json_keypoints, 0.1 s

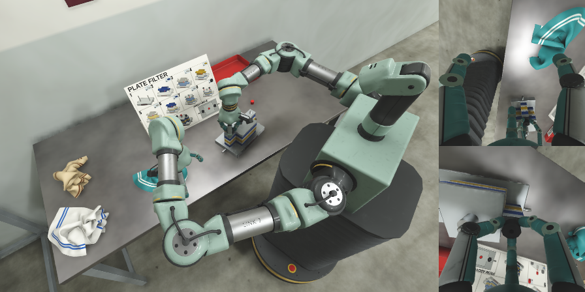R 474 58 126, 0 0 -100, 39 92 0, 28, tips 0 -22 147, 19 11 147, -19 11 147. L 448 362 210, 0 0 -100, 93 38 0, 142, tips 0 82 147, 71 -41 147, -71 -41 147. Base. Camera 83 548 913, 39 -41 -82, -77 -63 -5
{"right": {"points": [474.0, 58.4, 246.0, 465.0, 35.8, 126.1, 483.4, 79.7, 125.9], "thumb": [0.0, -21.9, 146.6], "index": [19.0, 10.8, 146.6], "middle": [-18.8, 10.6, 146.6]}, "left": {"points": [447.7, 362.2, 329.5, 522.8, 392.5, 209.5, 372.7, 331.2, 209.6], "thumb": [0.0, 82.0, 146.6], "index": [71.1, -41.1, 146.5], "middle": [-71.1, -41.0, 146.5]}, "base": [0.0, 0.0, 0.000]}

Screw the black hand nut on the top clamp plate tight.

{"right": {"points": [474.5, 59.6, 246.7, 465.4, 44.7, 126.9, 483.5, 72.1, 126.6], "thumb": [0.0, -13.2, 143.4], "index": [7.3, 5.6, 141.7], "middle": [-8.7, 3.8, 141.4]}, "left": {"points": [447.6, 362.0, 329.6, 522.7, 392.4, 209.6, 372.6, 331.1, 209.6]}, "base": [0.1, 0.1, -0.001]}
